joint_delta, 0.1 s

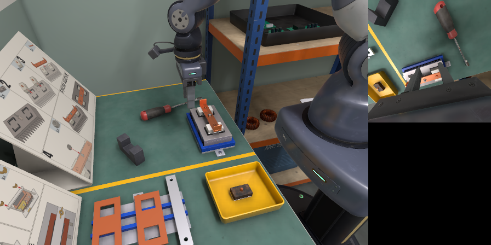R joints 38 35 105 1 40 147, 357 -230 106, 0 1 -100, -10 -100 -1, 44. Torso joints 535. Base. Camera 510 293 471, -19 -74 -64, -96 28 -3

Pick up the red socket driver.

R498552400499549438500 B500500500
